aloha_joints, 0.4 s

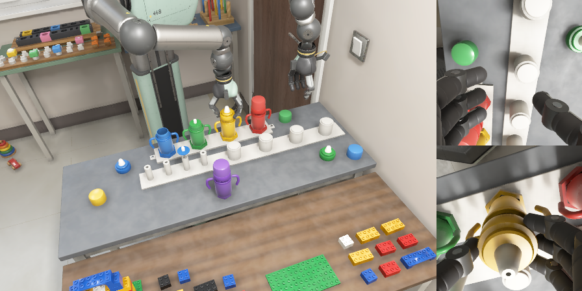R joints 90 10 -107 100 -72 -4 122, 450 7 132, 2 2 -100, 53 84 3, 51, tips 0 -36 144, 23 22 145, 0 32 146, -23 25 145. L joints 108 27 -126 80 -66 20 -59, 620 232 212, 0 1 -100, 93 -36 0, 46, tips 0 33 145, 23 -30 147, 0 -31 147, -23 -30 146. Torso joints 822. Base. Camera 1294 -616 933, -61 41 -68, 61 79 -7
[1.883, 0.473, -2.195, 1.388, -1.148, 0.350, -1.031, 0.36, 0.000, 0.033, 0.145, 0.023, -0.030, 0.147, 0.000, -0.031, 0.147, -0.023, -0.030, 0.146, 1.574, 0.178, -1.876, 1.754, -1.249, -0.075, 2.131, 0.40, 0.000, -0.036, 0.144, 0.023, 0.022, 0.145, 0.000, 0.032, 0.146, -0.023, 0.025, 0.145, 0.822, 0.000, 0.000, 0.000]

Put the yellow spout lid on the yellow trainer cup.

[1.881, 0.473, -2.196, 1.388, -1.146, 0.349, -1.030, 0.36, 0.000, 0.032, 0.145, 0.023, -0.031, 0.146, 0.000, -0.032, 0.146, -0.023, -0.030, 0.146, 1.523, 0.171, -1.822, 1.733, -1.318, -0.120, 2.818, 0.29, 0.000, 0.009, 0.125, 0.023, 0.001, 0.137, 0.000, -0.003, 0.133, -0.023, -0.002, 0.135, 0.823, 0.000, 0.000, 0.000]
